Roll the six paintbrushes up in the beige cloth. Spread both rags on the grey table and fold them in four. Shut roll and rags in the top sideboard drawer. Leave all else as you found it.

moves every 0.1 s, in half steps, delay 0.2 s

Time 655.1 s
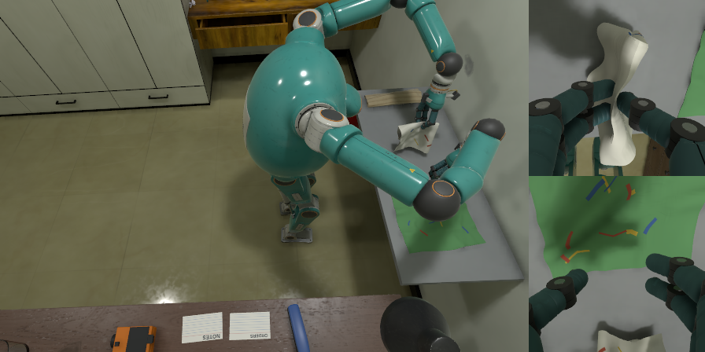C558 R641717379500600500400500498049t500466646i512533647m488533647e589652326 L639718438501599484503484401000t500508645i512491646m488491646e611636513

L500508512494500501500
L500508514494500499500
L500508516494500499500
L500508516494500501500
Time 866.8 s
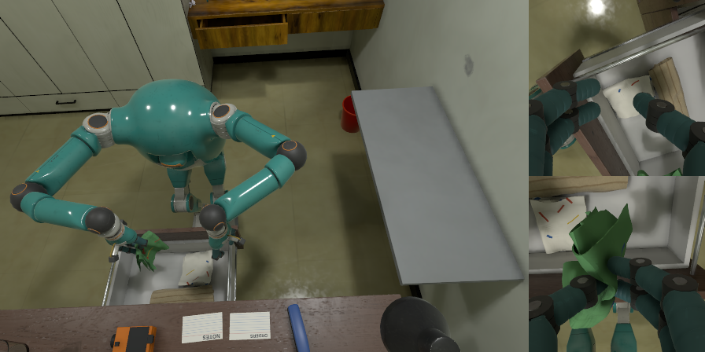C558 R381741331500600500400500496000t500487644i512500645m488501645e312694356 L457743331500600500461500408028t500523645i512478646m488478647e513684382

R528528499498500498500 L510500503500488500500
R526532501 L508500501500490500500
R524530500 L506500501500490500500
R524532500 L506500501500492500500
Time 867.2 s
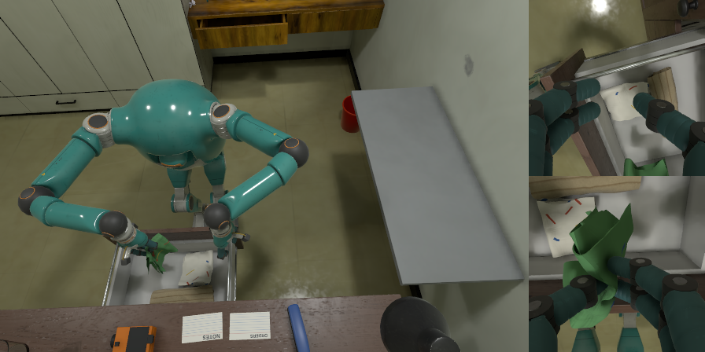C558 R388747331500600500400500496000t500487644i512500645m488501645e317697354 L460742332500600500472500404028t500523645i512478646m488478647e514684384

R522530500 L506500501500492500500
R524530500 L506500501500492500500
R522530500 L506500501500490500500
R522530500 L506500501500490500500
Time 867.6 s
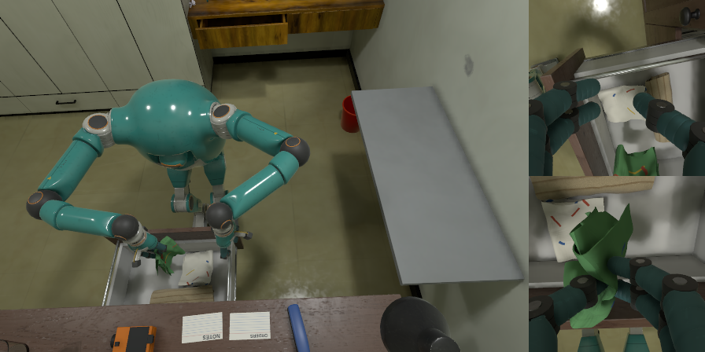C558 R393753331500600499400500496000t500487644i512500645m488501645e321700353 L461742332500600500479500402028t500523645i512478646m488478647e515684385

R522528500 L506500501500492500500
R522528500 L506500501500492500500
R522528500 L506500501500492500500
R522526502 L506500501500492500500
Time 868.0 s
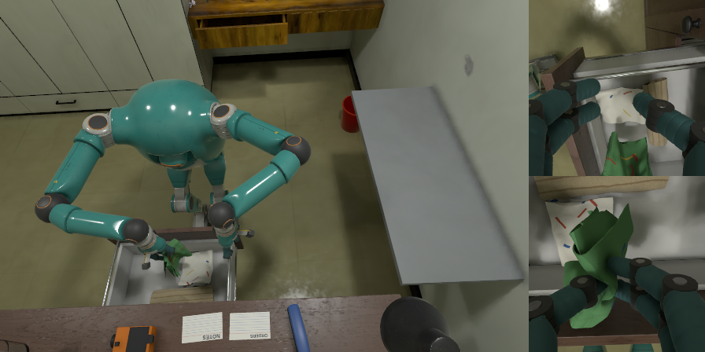C558 R398760331500600499400500496000t500487644i512500645m488501645e326704352 L463742333500600499485499401028t500523645i512478646m488478647e516684386

R520526500 L506500501500492500500
R520526500 L506500501502492500500
R520526500 L506500501502492500500
R520524500 L506500499500492500500
